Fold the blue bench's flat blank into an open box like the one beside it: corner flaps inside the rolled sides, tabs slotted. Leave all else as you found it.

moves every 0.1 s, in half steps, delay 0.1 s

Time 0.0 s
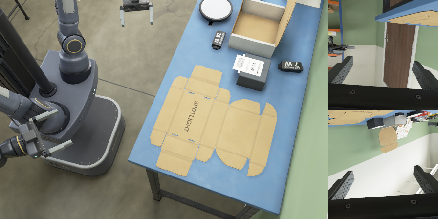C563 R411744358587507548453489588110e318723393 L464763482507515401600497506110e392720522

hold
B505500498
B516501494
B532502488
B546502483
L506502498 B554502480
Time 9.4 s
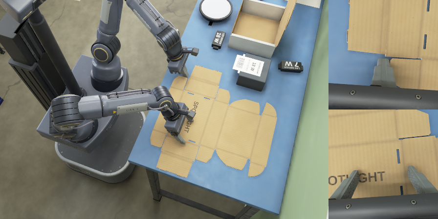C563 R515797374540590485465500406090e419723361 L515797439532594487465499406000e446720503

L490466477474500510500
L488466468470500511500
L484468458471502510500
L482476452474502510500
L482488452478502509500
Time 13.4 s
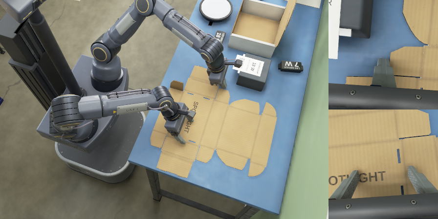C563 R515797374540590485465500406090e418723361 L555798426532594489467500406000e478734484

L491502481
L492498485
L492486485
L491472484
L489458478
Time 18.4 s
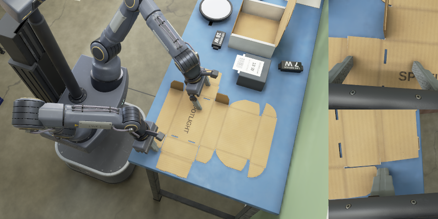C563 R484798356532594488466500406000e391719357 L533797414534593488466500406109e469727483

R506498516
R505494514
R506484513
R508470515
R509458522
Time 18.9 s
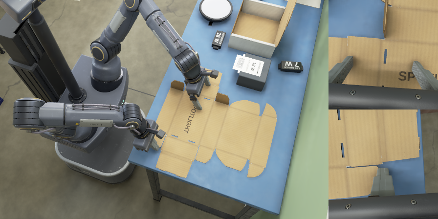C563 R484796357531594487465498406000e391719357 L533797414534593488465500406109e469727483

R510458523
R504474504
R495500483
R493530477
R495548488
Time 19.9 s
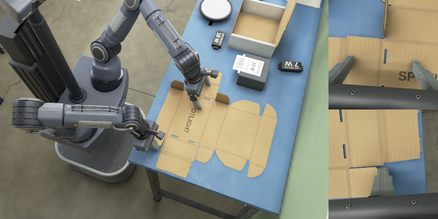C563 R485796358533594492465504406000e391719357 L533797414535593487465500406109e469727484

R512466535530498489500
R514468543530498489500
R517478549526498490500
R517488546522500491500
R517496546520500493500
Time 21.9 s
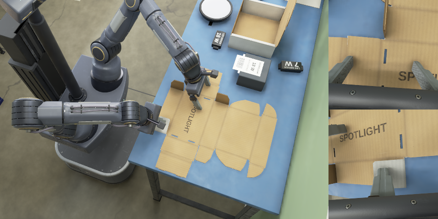C563 R489789382543588519468535412000e389719358 L533797414535593487465500406109e469727484

R452468491467500514500 L497526500
R448482487467502514500 L499528501
R459506480465502512500 L499532501
R473522476468500512500
R496516480480500507500 L496534501
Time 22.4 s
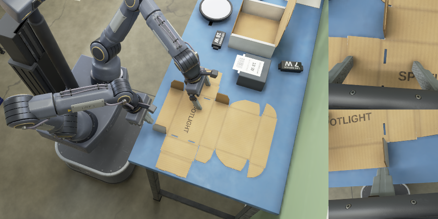C563 R478786379535594493465506406000e385719359 L533797414535593487465500406109e469727484

R512500487493500504500 L496534501505502503500
R520490490 L494534502505504503500
R525486492 L493534504505506503500
R529486490
R535486488 L491534502507508505500
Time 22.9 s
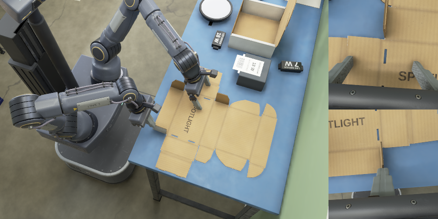C563 R482785376532594488465500406000e389718359 L533797414536592487465500406109e469727484

R541490485
R545494482
R548498482 L493532501507506505500
R549502480 L494530502507504505500
R545506482 L494528502
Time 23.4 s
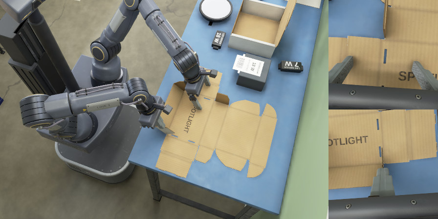C563 R492781372532594488465500406000e397719359 L533797414536592487465500406109e468727484

R542510481 L496526501507502505500
R539516484 L496524501507500505500
R533520486 L496522501
R525520489
R516518494 L497520500
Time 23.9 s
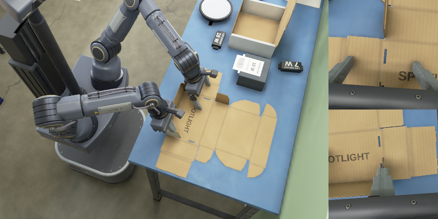C563 R501782369532594488465500406000e406720359 L533797414535593487465500406109e469727484

R507516496
hold
hold
hold
L499520501501498489500
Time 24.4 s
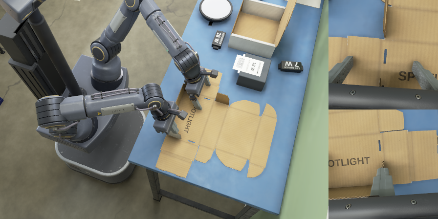C563 R503783368533594488465500406000e408721359 L533797414535593487465500406109e469727484

L497520503494498476500
L497520503493500468500
L497520503493500471500
L497522503497500479500
R499510496 L497522503500500484500
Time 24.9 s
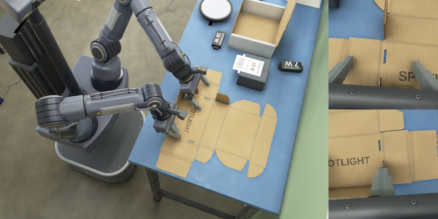C563 R503782368533594488465500406000e408721359 L533797414556581480466500406109e462723487

R511498477 L497524500502500493500
R528486454
R539486439
R539494439
R541506437 L497524503
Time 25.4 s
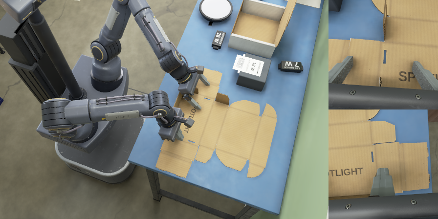C563 R509781359531594488465500406000e412722358 L533796414558578479466500406109e460722488

R542516439
R542526442
R543534446
R539544457
R536550468
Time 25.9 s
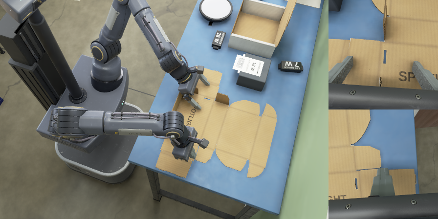C563 R520787344531594488465500406000e422728354 L533796414558578479466500406109e460722488

R522548483e524520484
R507540496
R500528506
R501518507
R503510513
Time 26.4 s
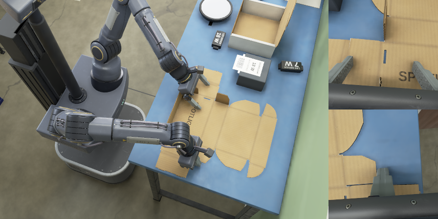C563 R524798341532594488465500406000e428732351 L533796414558578479466500406109e460722488

R505502517
R505498517
R503494513
R503482513
R503470516
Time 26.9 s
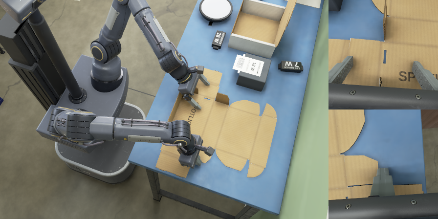C563 R525798342531594487464499407000e429732352 L533796414558578479466500406109e460722488

R506462522
R506460524
R498476507
R491498484
R489530478
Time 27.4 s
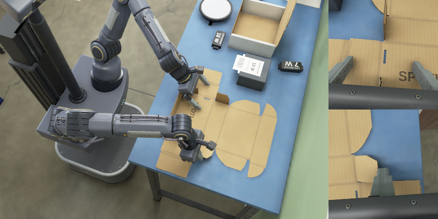C563 R525790344532594487465499406000e429732354 L533796414559578479466500406109e460722488

R495548488
R501536507
R506510516501500499500
R505484517509500495500
R505472517519500491500
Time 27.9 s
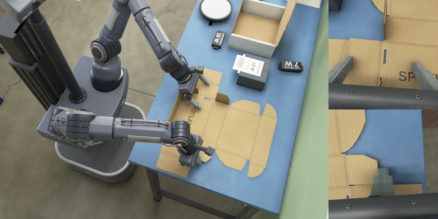C563 R525797342532594488465500406000e428732352 L533796414559578479466500406109e460722488

R507464526526500490500
R512466535530498489500
R514470543530498489500
R517478549526498490500
R517488549522500491500
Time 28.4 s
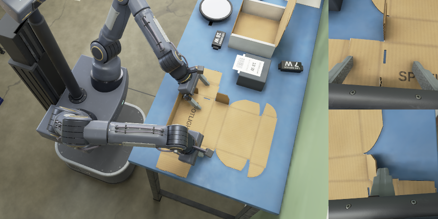C563 R527789349540591510466525409000e425732348 L533796414558578479466500406109e460722488

R515496548520500493500
R516506545520500493500
R516512545517500493500
R516518542516500494500
R513520539514500495500
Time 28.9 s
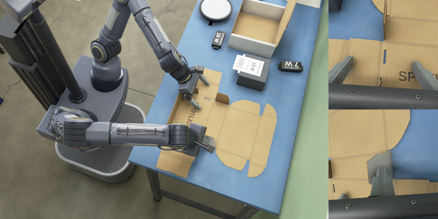C563 R532790361546585525468542415000e426734347 L533796414558578479466500406109e460722488

R511520530512500495500
R506520522510500496500
R503516513506500498500
R501510507
R500504503
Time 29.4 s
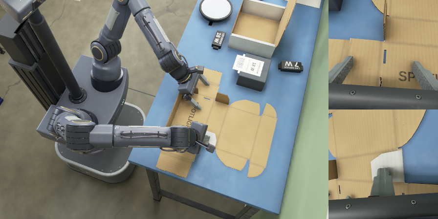C563 R534795367549581532470550419000e428736346 L533796414558578479466500406109e460722488

hold
hold
R509480495488500508500
R518460487475498514500
R524450482468498518500 L499526501
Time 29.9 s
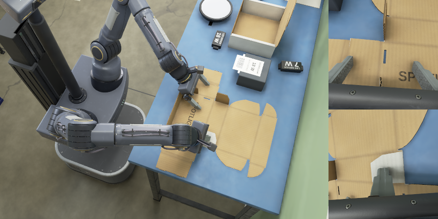C563 R535793366546584528468545416000e429736347 L533796414559578479466500406109e460722488

R524456473466498519500
R523464466468498518500 L499528501
R521474460468498518500 L499530501
R508496458468500518500 L499532501
R496516466469500517500
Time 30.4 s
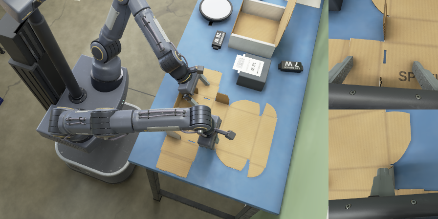C563 R541784358530595502465513407000e445741360 L533796414559578479466500406109e460722488

R486512481480500510500 L499534501
R480498499 L500534500503498497500
R477488507 L500534500503496497500
R472488511 L503534500503494497500
R468490512
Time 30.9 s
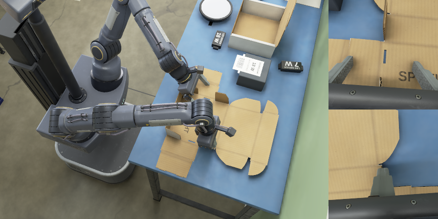C563 R537783355525596490465499406000e446741363 L533796414559578479466500406109e460722487

R462492515 L504534499503492497500
R458496516500498497500
R455500518498498491500 L503534500503494497500
R452504518498500489500e427458484 L503532500503496497500
R449510521497500487500e426462486 L501532501503498497500
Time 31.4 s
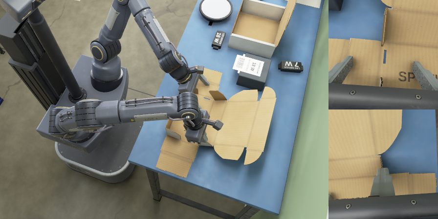C563 R528779359531594488465500406000e434732362 L533796414559578480467500406110e460722487

R452518518495500488500e431466492 L500530500
R453522520496500490500 L499528501503500497500
R461528516
R468528512501500499500 L499526501503502497500
R477524510
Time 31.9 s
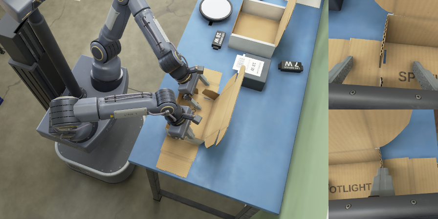C563 R517783363540590485465500406000e416723360 L533796414559578480467500406109e460722487

R486518505 L497524503
R493512504
hold
hold
R496508501 L504516499499502493460
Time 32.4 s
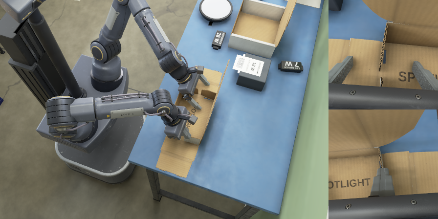C563 R515785364540590485465500406000e415723360 L533796414559578479467500406109e460722487

R494510502 L510508499496504490460
L511506498496504490460
hold
L503508503499500496460
L501510504499500496460
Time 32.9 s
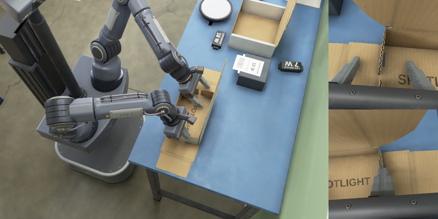C563 R514785364540590485465500406000e414722360 L534796413561576478465500406071e459722487

L503510503499500496460
L501510504499500496460
L501508504499500496460
L500510503497500497467
hold
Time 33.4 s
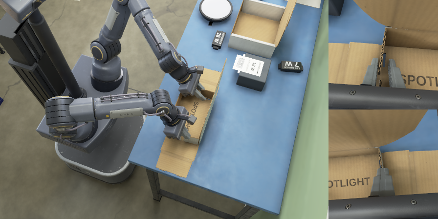C563 R514785364540590485465500406000e414722360 L534796413561576478465500406004e459722487

hold
L501510501
hold
R499504501 L501512501
R497494503 L501514501
R493480498 L501516501
R482466476501500501500
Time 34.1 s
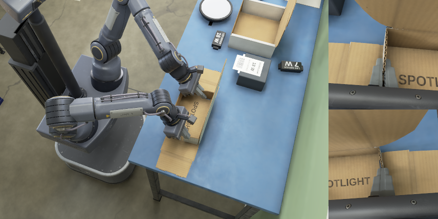C563 R514784364540591485465500406000e414722360 L534796413561576478466500406002e459722488

R466464450501500504500
R460478431501500504500
R464492425501500504500
R464506423501500504500
R464514420501500504500
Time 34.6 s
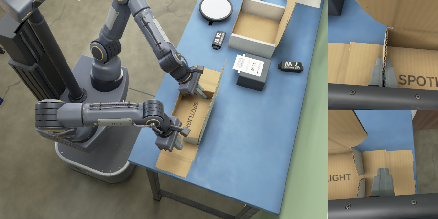C563 R506779349537592486465500406000e407721356 L534796413561576477465500406002e459722488

R465526424501500504500
R469536431501500504500
R474554443502500506500
R481564458
R490558480
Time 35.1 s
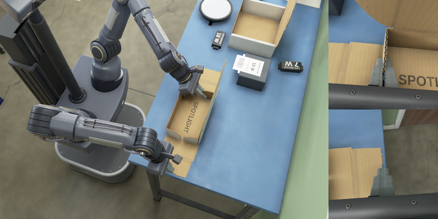C563 R498789331533594488465500406000e403722352 L534796413561576477465500406002e459722488

R497544497
R501528504
R501518507
R503508513
R506502519
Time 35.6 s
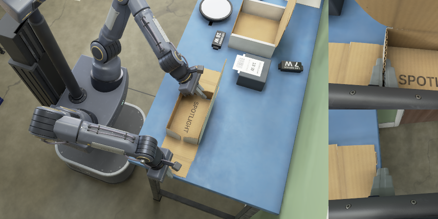C563 R498798330533594488465500406000e404723351 L534796413561576477465500406002e459722488

R505498517
R505494514
R505480514 L501516501499500496500
R506464519503498500500
R509450532
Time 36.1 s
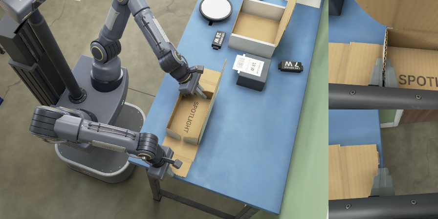C563 R498796331532594487465499406000e405723352 L534796413561576477465500406002e459722488

R511446536
R502464511
R491498478
R488538468
R493562483
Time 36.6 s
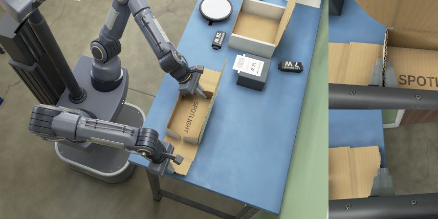C563 R498789331532594488465500406000e404722352 L534796413561576477465500406002e459722488

R500550506
R504518520501500499500
R507492523514500495500
R508478525528500489500
R511474530536498487500
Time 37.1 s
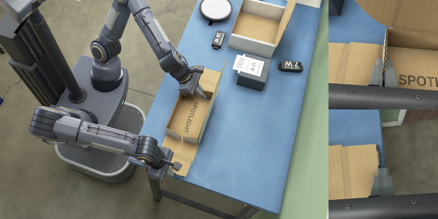C563 R498797332534594494465506407000e404723351 L534796413561576477465500406002e459722488

R513476539538498485510
R517480549541498485500
R519480558541498485528
R519476558541498485500 L500516494
R516468539535500485540
